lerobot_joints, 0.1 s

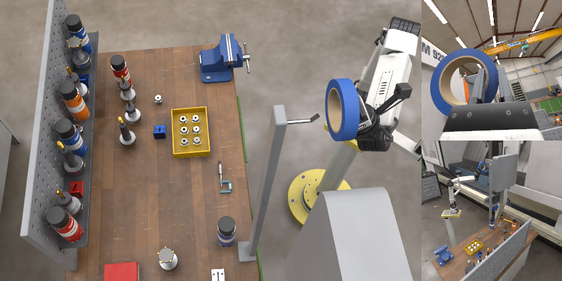R joints -18 -2 91 -147 82 -62, 506 19 860, 28 -48 83, -69 -70 -17, 20. Camera 1013 161 1568, -34 -32 -88, -65 76 -3
{"j1.pos": -17.8, "j2.pos": -2.2, "j3.pos": 91.0, "j4.pos": -146.6, "j5.pos": 82.0, "j6.pos": -62.1, "grip.pos": 29}

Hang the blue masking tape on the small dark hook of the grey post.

{"j1.pos": -16.1, "j2.pos": 1.4, "j3.pos": 86.3, "j4.pos": -146.0, "j5.pos": 79.7, "j6.pos": -61.0, "grip.pos": 0}
